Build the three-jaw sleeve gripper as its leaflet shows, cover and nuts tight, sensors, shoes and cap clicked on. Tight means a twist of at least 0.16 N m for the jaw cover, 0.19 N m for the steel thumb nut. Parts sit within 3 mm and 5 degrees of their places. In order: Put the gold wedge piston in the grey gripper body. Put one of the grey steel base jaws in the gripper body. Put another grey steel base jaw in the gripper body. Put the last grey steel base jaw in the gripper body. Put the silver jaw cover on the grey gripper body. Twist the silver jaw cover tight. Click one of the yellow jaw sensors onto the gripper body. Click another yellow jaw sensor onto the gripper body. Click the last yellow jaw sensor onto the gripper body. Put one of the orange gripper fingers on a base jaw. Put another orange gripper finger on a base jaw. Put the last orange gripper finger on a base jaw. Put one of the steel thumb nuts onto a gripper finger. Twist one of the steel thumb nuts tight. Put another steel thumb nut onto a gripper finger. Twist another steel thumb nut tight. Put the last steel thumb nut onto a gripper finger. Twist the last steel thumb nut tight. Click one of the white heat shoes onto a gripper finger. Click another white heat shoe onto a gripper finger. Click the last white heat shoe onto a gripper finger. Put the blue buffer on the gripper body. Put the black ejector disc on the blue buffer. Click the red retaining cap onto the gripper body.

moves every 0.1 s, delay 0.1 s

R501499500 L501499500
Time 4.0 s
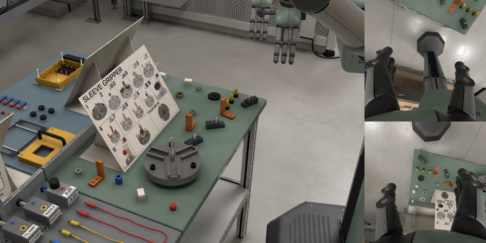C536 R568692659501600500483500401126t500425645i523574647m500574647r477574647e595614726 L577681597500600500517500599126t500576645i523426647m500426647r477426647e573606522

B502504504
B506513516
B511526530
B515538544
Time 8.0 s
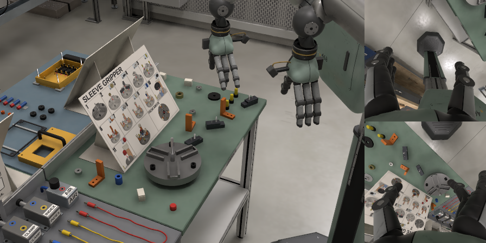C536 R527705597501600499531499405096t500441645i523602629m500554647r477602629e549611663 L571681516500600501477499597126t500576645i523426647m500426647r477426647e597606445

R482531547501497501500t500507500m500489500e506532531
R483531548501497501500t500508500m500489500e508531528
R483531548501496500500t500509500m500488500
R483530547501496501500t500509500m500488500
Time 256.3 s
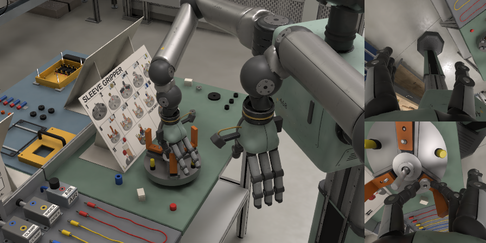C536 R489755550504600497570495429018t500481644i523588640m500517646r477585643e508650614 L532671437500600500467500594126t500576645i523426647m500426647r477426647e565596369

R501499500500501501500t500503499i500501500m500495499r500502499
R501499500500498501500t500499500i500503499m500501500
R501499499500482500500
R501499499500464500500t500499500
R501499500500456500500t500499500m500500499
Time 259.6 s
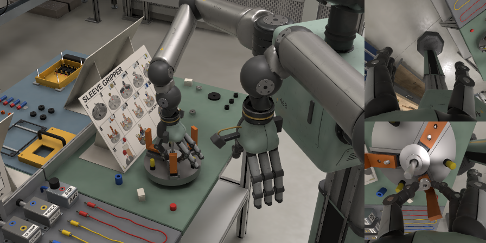C536 R489755551505600499597495478024t500478645i523588640m500519646r477587641e507650613 L532671437500600500467500594126t500576645i523426647m500426647r477426647e564596369

R502499499500458500500t500496500i500509493m500505500r500507495
R501499500500461500500i500504497r500509493
R501499500500476500500i500504497r500505496e497498499
R501499500500492500500i500504496r500505496
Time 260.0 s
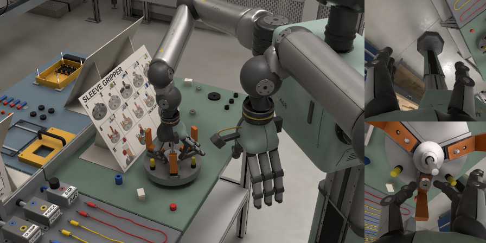C536 R489755550504600501594496533034t500473645i523594636m500525646r477594637e505650611 L532671437500600500467500594126t500576645i523426647m500426647r477426647e564596369

Ri500504496
Ri500504497r500504497
Ri500503497r500504496
Rr500504496
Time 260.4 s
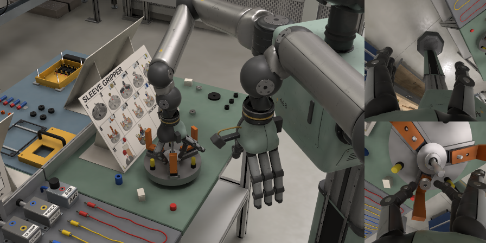C536 R489755551504600501589496546035t500473645i523596635m500526646r477598633e505650611 L532671437500600500467500594126t500576645i523426647m500426647r477426647e564596369

Ri500504497
Ri500504497
hold
Ri500504496
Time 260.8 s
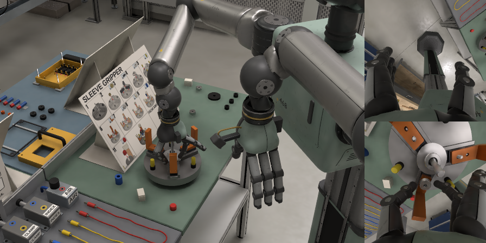C536 R489755551504600501589496546035t500473645i523597634m500526646r477602630e505650611 L532671437500600500467500594126t500576645i523426647m500426647r477426647e564596369

Ri500504496
Rt500501500i500503497m500498500
R501499500499501502500t500505500m500495500
R502499501498502504500t500508500m500492500
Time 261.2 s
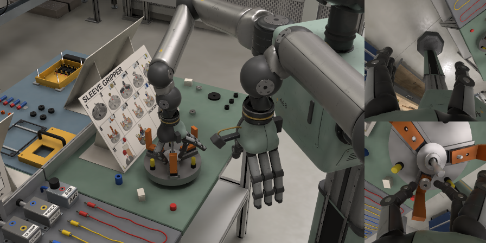C536 R489755551504600502589496546035t500473645i523601630m500526646r477602629e505650611 L532671437500600500467500594126t500576645i523426647m500426647r477426647e564596369

Rt500510500m500495500
R501499500499501501500t500504500m500495500
R501499499500506500500t500500499m500499500
R501500499500511500500t500511496i500498502m500482493r500498502
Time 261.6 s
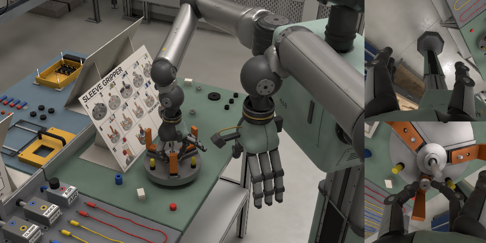C536 R489755551500600499590500544022t500480645i523602629m500519647r477602629e508650613 L532671437500600500467500594126t500576645i523426647m500426647r477426647e564596369

R501499499500512500500t500523490i500494505m500466482r500495504
R501499500500513500500t500531484m500457471r500494505
R501499499500514500500t500529484i500494505m500458472r500494505
R501498499500514500500i500494505m500458473r500494505
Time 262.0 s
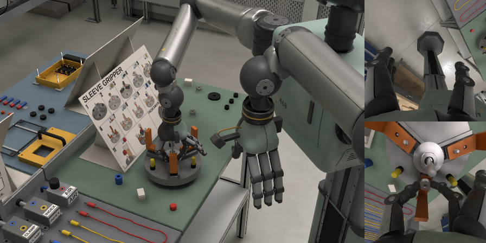C536 R489755551501600499596499527017t500482644i523598633m500516646r477598632e508650613 L532671437500600500467500594126t500576645i523426647m500426647r477426647e564596369

R501498500500510501500t500528486i500493505m500459475r500493505
Ri500493505r500493504
Rt500527486i500493504m500459475r500493504
Ri500494504r500493504
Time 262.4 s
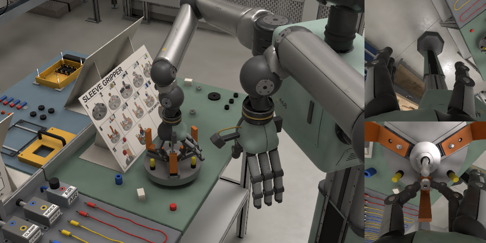C536 R489755551500600499599500514017t500482644i523591639m500517646r477590638e508651613 L532671437500600500467500594126t500576645i523426647m500426647r477426647e564596369

Ri500495503m500460475r500493504
Ri500495502r500493504
Rt500527487i500498501m500460476r500493503
R502498500i500497501
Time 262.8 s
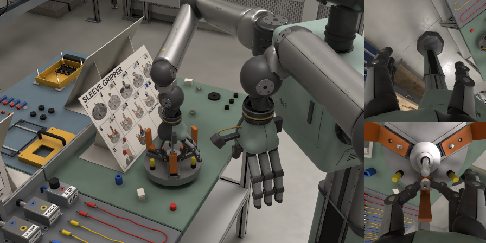C536 R489755551501600499599500514017t500482644i523584643m500517646r477582643e508651613 L532671437500600500467500594126t500576645i523426647m500426647r477426647e564596369

Ri500496502
hold
hold
R502498500500507500500
R501498500500513500500t500526487i500498500m500461477
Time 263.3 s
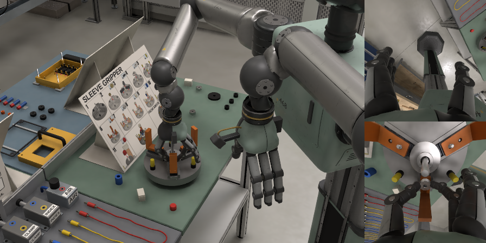C536 R489755551500600499599500514017t500482644i523579645m500517646r477577645e508651614 L532671437500600500467500594126t500576645i523426647m500426647r477426647e564596369

R501498500500510500500
hold
hold
R502498500500508500500
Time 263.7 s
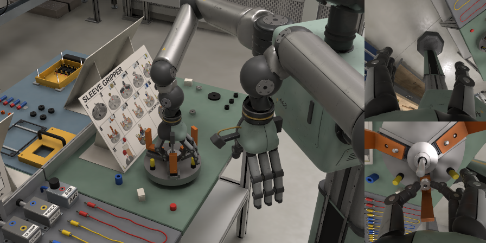C536 R489755551501600499600499503017t500482644i523577645m500517646r477577645e508651614 L532671437500600500467500594126t500576645i523426647m500426647r477426647e564596369

R502498500500514500500
R501498500500510500500
hold
hold
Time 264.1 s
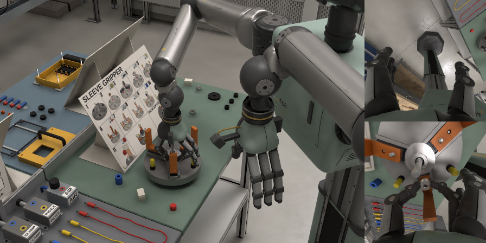C536 R489755551501600499600499491017t500482644i523577645m500517646r477577645e508651614 L532671437500600500467500594126t500576645i523426647m500426647r477426647e564596369

Rt500520491m500469484
R502498499500502501500t500507497m500489496
Rt500499500m500500501
R501497500500501500500m500501500
R501497500
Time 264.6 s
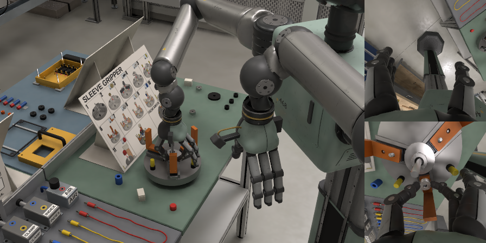C536 R489755551500600499599500490020t500480644i523577645m500518646r477577645e508651614 L532671437500600500467500594126t500576645i523426647m500426647r477426647e564596369

R501497499t500500499m500500499
Rt500497500i500503499m500502500r500503499
Rt500494500i500510495m500506500r500510495
Rt500493501i500514493m500507500r500514492
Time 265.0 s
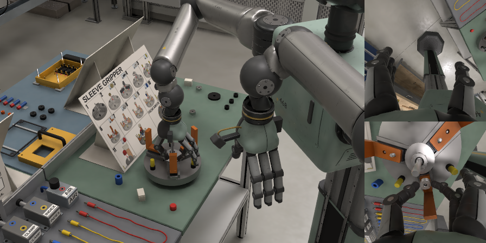C536 R489754551501600499599499489024t500479644i523578645m500520646r477578645e509651614 L532671437500600500467500594126t500576645i523426647m500426647r477426647e564596369

Rt500496501i500514492m500504500r500514492
Ri500512492r500512492
Ri500511492r500509494
R502500500i500509493r500508494
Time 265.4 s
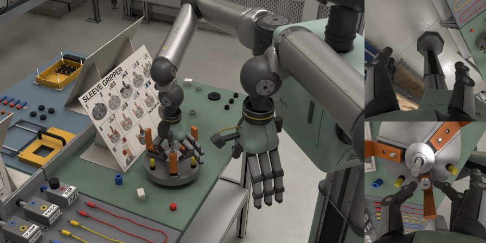C536 R489754551501600499599499489034t500473645i523593636m500525647r477594636e509651614 L532671437500600500467500594126t500576645i523426647m500426647r477426647e564596369

Rr500506495
R501500499
hold
Ri500501499
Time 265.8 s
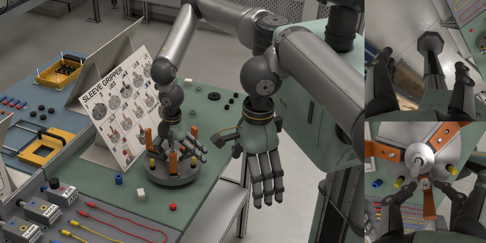C536 R490755551501600499599499489035t500473645i523601630m500525647r477601630e508651614 L532671437500600500467500594126t500576645i523426647m500426647r477426647e564596369

hold
R501493500
R501481499
R500470496e499489501
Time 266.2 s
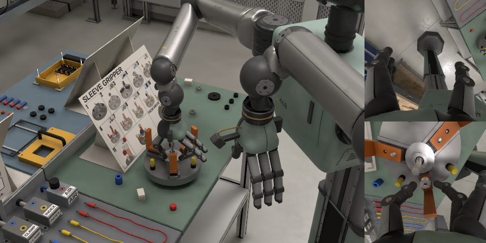C536 R489753551501600499599499489035t500473645i523602629m500525647r477602629e509650614 L532671437500600500467500594126t500576645i523426647m500426647r477426647e564596369

R497461492
R489463482
R479475469
R471487458
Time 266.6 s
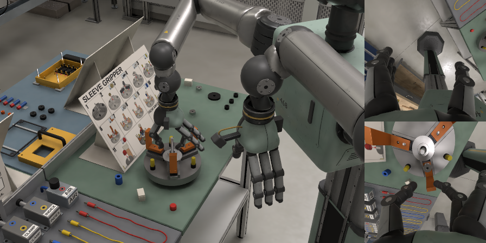C536 R486738545500600499599500489035t500473645i523602629m500525647r477602629e507646613 L532671437500600500467500594126t500576645i523426647m500426647r477426647e564596369

R468492453e455481454
R471494458
R477494467500500501500
R488497479
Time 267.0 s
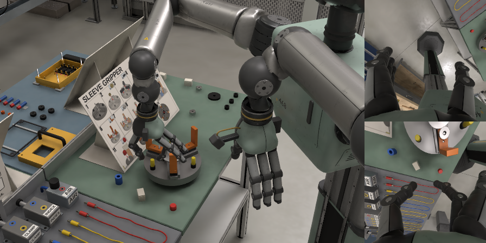C536 R472735527501600500599499489035t500473645i523602629m500525647r477602629e489639595 L532671436500600500467500594126t500576645i523426647m500426647r477426647e564596369

hold
R501499499
R501499501
hold
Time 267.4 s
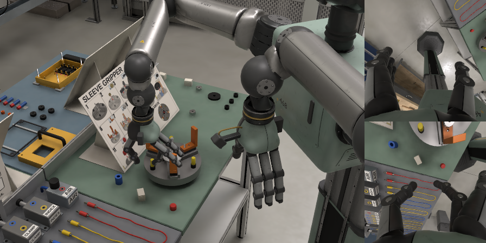C536 R470735523501600499599499489035t500473645i523602629m500525647r477602629e486638590 L532671437500600500467500594126t500576645i523426647m500426647r477426647e565596369

hold
hold
B496495498
B490487494
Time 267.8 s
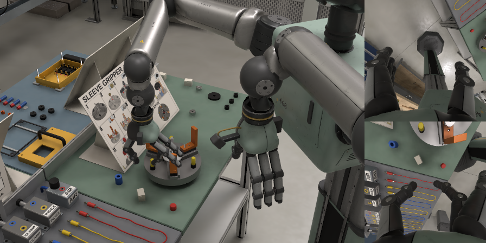C536 R470735523501600499599499489035t500473645i523602629m500525647r477602629e486639590 L532671437500600501467500594126t500576645i523426647m500426647r477426647e564596369

B482479490
B475471486
B469463483
B465458480
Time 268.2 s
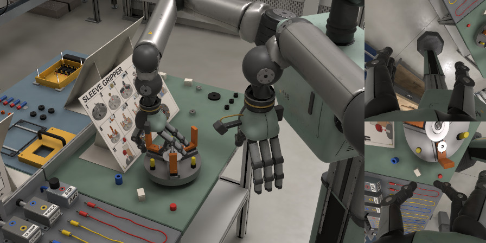C536 R476735540501600500599499486035t500473645i523602629m500525647r477602629e493639604 L535671451500600501470499595126t500576645i523426647m500426647r477426647e565596380

B461454478
B458451476
B458451477
B458451476
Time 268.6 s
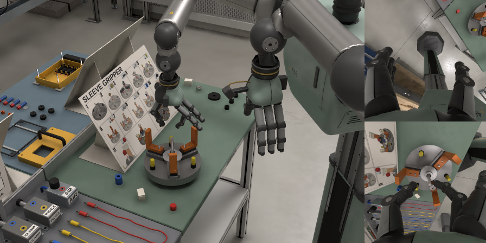C536 R489735574501600499598499479035t500473645i523602629m500525647r477602629e509638634 L542671481500600500477500597126t500576645i523426647m500426647r477426647e567596406

B461453478
B464457479
B468461481
B473468484
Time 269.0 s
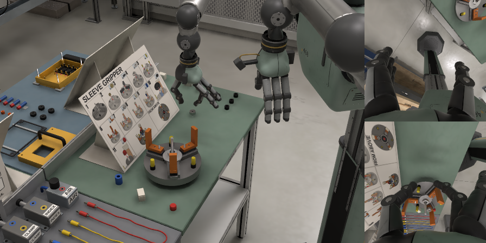C536 R505735605501600499596499473035t500473645i523602629m500525647r477602629e529639664 L551671510500600500483500599126t500576645i523426647m500426647r477426647e571596434

B480476489
B486484493
B494492497
hold
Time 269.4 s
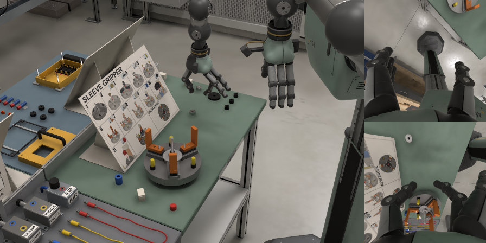C536 R513735620500600499595499470035t500473645i523602629m500525647r477602629e540638680 L556671522500600500486500599126t500576645i523426647m500426647r477426647e574596448

hold
hold
hold
hold
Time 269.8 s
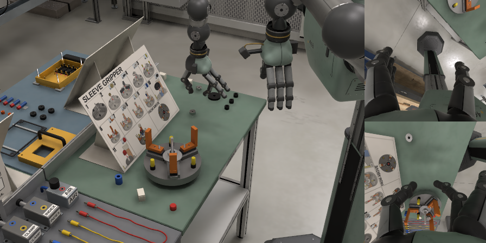C536 R512735619501600499595499470035t500473645i523602629m500525647r477602629e541639681 L555671521500600501486499599126t500576645i523426647m500426647r477426647e574596449

hold
hold
hold
R499504509
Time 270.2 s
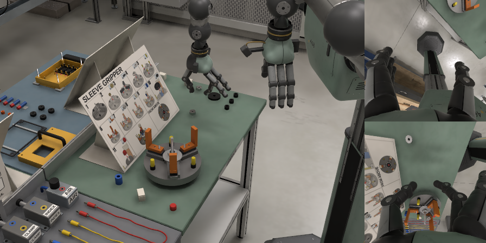C536 R512735619500600499595499470035t500473645i523602629m500525647r477602629e541639681 L556671522500600500486500599126t500576645i523426647m500426647r477426647e574596449

R497510521500499500500
R496520530500498500500
R496530534500498500500t500499500m500501500
R496535534500498500500
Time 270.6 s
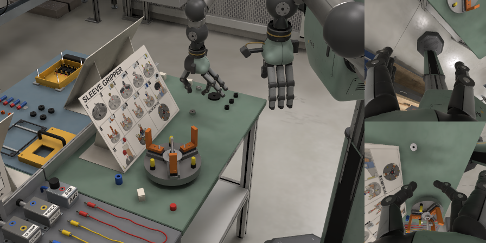C536 R510741629501600499596499472035t500473645i523602629m500525647r477602629e545641685 L556671522500600501486499599126t500576645i523426647m500426647r477426647e574596449

R496536531500498500500
R496537528
R497536526501499501500e503511502
R498531520501498501500e499508499
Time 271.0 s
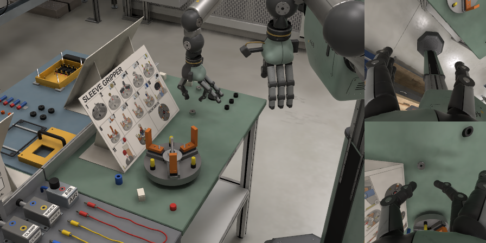C536 R508756641502600499596498473036t500472645i523602629m500526647r477602629e549648689 L556671522500600500486500599126t500576645i523426647m500426647r477426647e574596449

R499524513
R500516505
R501509501
R501503499
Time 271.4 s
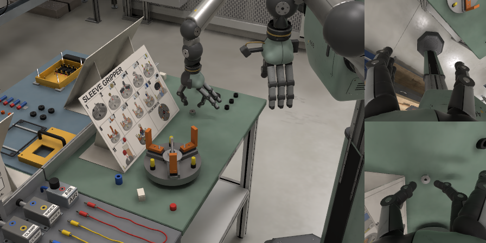C536 R507767647501600499597499475036t500472645i523602629m500526647r477602629e549651689 L556671522500600500486500599126t500576645i523426647m500426647r477426647e574596449

hold
hold
hold
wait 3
R501504498500501500500
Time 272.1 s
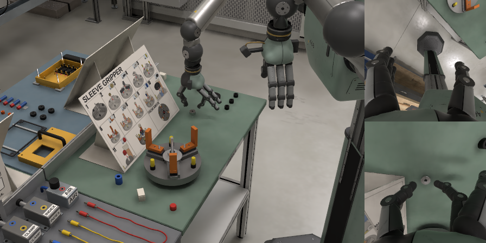C536 R507768647501600499597499475036t500472645i523602629m500526647r477602629e549652689 L556671522500600500486500599126t500576645i523426647m500426647r477426647e574596449

R502510497
R502512498
R501511499
R501508499
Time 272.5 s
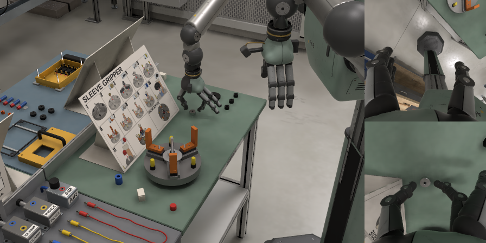C536 R507773646501600499597499474036t500472645i523602629m500526647r477602629e548654687 L556671522500600500486500599126t500576645i523426647m500426647r477426647e574596449

R501506500t500503500m500498500
R501503500500501501500t500506500m500495500
R501501500t500506500m500491500
Rt500506500m500495500
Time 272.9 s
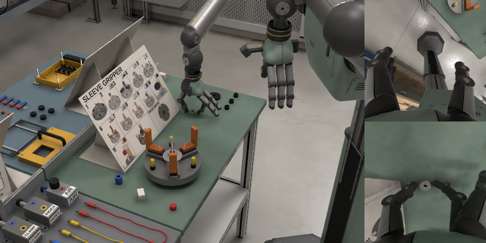C536 R507775646501600499596499473030t500475645i523602629m500523647r477602629e547655687 L556671522500600500486500599126t500576645i523426647m500426647r477426647e574596449

Rt500506500m500495500
R501499499500499500500t500503500m500498500
Rt500504498i500499501m500493498r500499501
Rt500505498i500494505m500490497r500495504
